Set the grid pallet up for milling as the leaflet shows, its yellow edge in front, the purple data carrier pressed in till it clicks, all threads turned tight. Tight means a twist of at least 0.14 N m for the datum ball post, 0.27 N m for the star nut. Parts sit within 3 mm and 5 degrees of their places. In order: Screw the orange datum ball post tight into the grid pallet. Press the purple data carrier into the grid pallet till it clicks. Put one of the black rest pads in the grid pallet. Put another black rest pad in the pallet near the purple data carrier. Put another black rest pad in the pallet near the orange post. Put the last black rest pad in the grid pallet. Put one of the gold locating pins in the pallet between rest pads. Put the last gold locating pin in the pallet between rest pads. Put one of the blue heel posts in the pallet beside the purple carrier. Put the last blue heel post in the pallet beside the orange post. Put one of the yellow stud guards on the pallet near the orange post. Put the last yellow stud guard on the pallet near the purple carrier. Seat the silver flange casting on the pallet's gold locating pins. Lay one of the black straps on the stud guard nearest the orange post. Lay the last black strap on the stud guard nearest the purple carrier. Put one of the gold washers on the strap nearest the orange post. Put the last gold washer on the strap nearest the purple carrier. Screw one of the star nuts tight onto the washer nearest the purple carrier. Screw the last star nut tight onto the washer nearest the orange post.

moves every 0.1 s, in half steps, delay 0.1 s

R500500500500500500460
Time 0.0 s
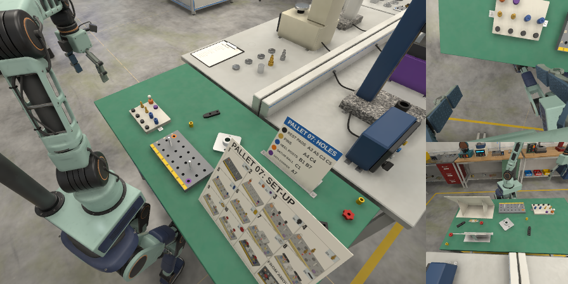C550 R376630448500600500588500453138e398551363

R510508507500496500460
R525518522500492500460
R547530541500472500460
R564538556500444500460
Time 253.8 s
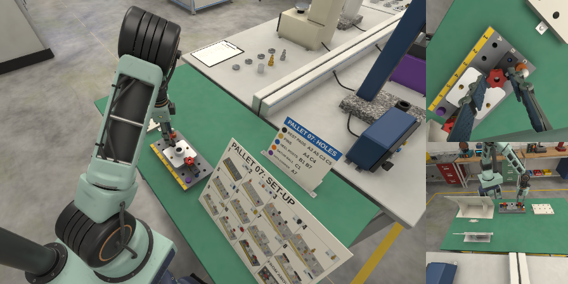C550 R451677407500600500474500597045e475548346

R500500500500396500500
R502500499500394500500
R500502500500394500500
R500500500500392500500e543528498
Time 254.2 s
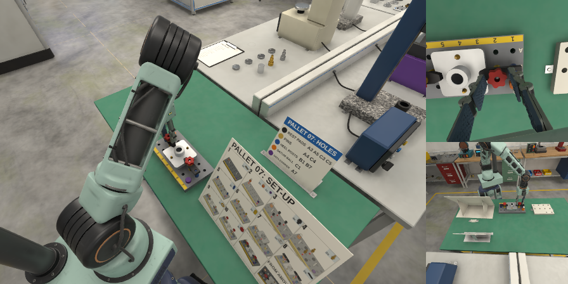C550 R451677407500600500413500549045e483553345

R500500500500394500500
R500500500500416500500
R500500500500462500500
hold
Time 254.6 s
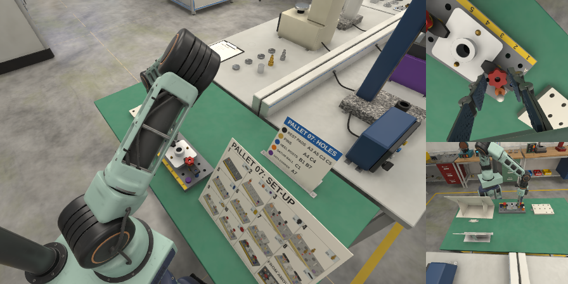C550 R451677407500600500400500493046e489557345

hold
R500502500500502500460
R500502500500502500460
R500500500500500500460
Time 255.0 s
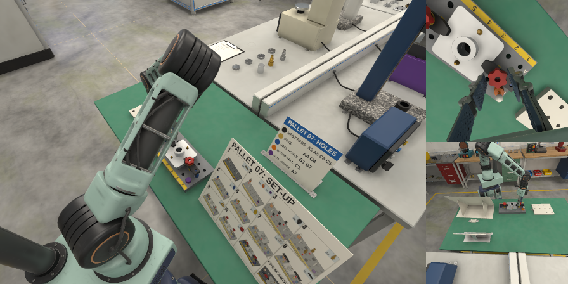C550 R451677407500600500400500494037e489557345

R500500500500500500463
hold
hold
R502500499500508500500
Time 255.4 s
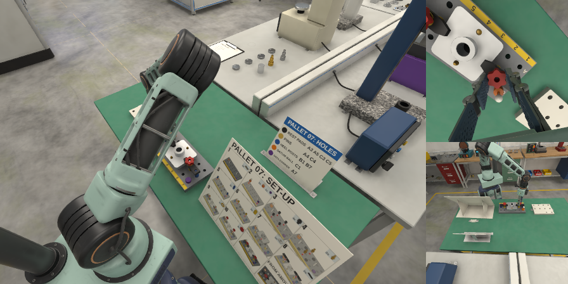C550 R451677407500600500400500494035e489557345

R502500499500544500500
R502500499500582500500
R500500500500602500500
R500500500500606500500
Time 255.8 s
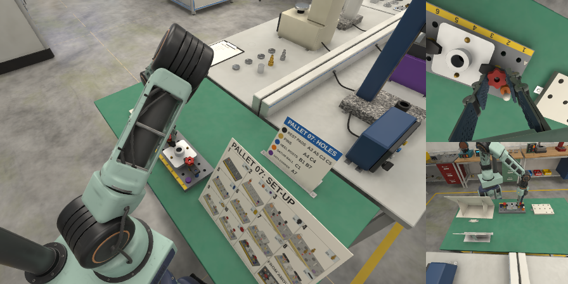C550 R451677407500600500410500544035e484553345

R500500500500604500500
R500500500500606500500
R500500500500604500500
R500500500500604500500
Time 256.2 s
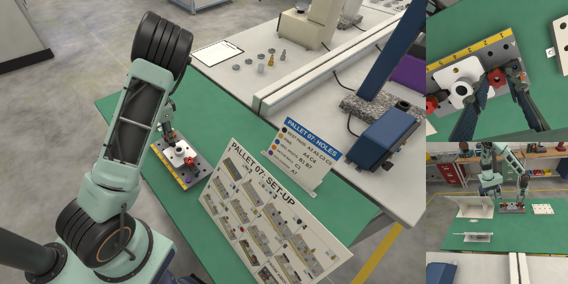C550 R451677406500600500468500595035e476549346

R500500500500604500500
R500500500500606500500
R500500500500604500500
R500500500500604500500e470490503
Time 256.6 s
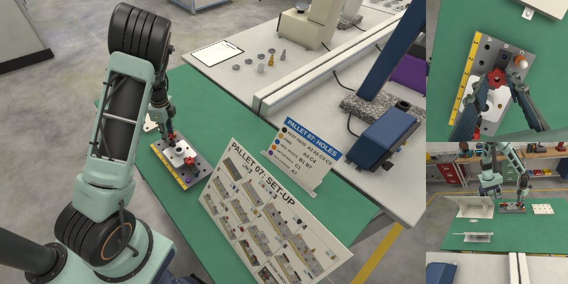C550 R451677406500600500546500589035e468545346

R501500502500604500500
R501500502500606500500
R501500502500604500500
R501500502500604500500
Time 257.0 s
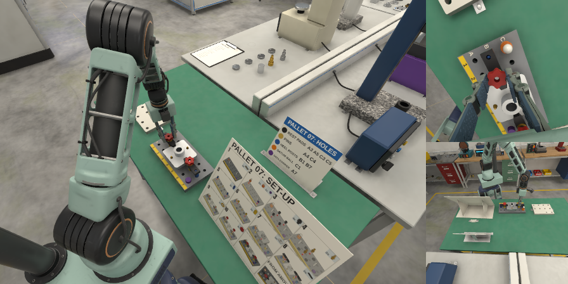C550 R451677406500600500595500530035e460543347

R501500502500604500500
R501500502500606500500
R501500502501606502500
R501500502501606502500
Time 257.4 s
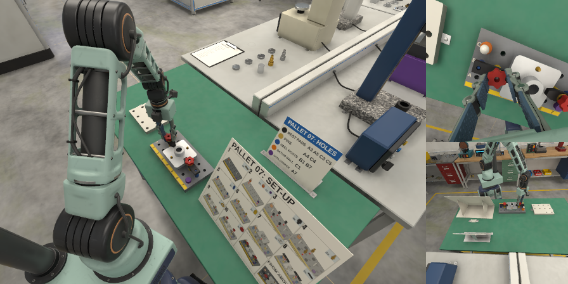C550 R451677406500600500588500453035e452542347

R501500502500602500500
R501500502500602500500
R501500502500604500500
R502500501500604500500
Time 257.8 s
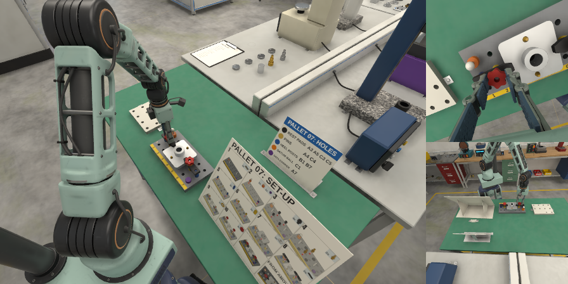C550 R451677406500600500530500404035e445542348

R502500501500604500500
R502500501500604500500
R502500499500604500500
R500500500500604500500
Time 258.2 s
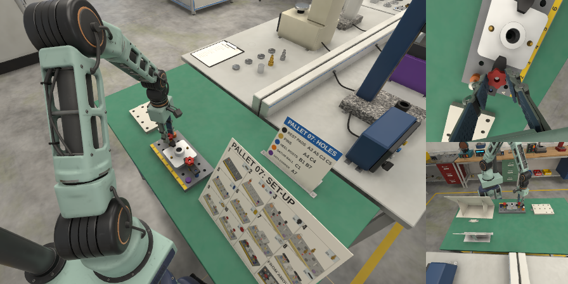C550 R451677406500600500453500412035e437543348

R500500500500606500500
R500500500500600500500
R502500499500590500500
R500500500500576500500e480508502
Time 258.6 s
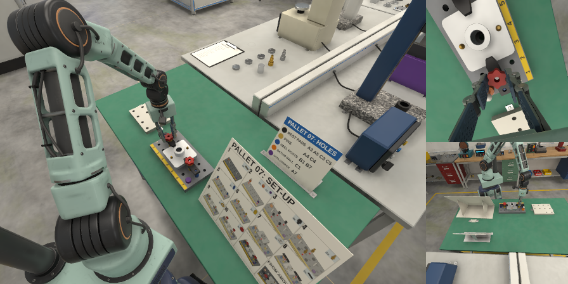C550 R451677407500600500406500467035e429544349

R500500500500560500500
R500500500500546500500
R500500500498534501500
R500500500498524501500
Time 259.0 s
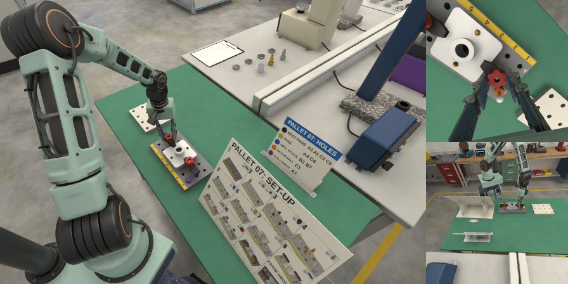C550 R451677407500600500400500502035e427545349

R500500500500514500500
hold
hold
R500500500500502500525
